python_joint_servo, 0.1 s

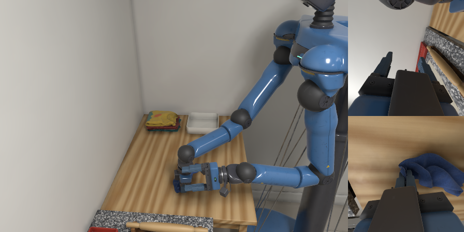R joints -41 42 44 -8 -86 28, 544 141 16, 9 -10 -99, 22 -97 12, 8. L joints 16 -21 128 24 -25 -123, 510 301 222, 99 11 -11, -13 16 -98, 71. Torso joints 658. Base. Camera 422 1095 937, 13 -87 -48, -99 -13 -5
right.servo_j([-0.707, 0.727, 0.776, -0.138, -1.497, 0.489])
right.gripper.move(0.008)
left.servo_j([0.284, -0.369, 2.234, 0.418, -0.440, -2.144])
left.gripper.move(0.071)
torso.move(0.658)
base.move(0.000, 0.000, 0.000)

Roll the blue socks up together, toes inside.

right.servo_j([-0.701, 0.712, 0.813, -0.131, -1.513, 0.480])
right.gripper.move(0.005)
left.servo_j([0.286, -0.372, 2.235, 0.432, -0.440, -2.164])
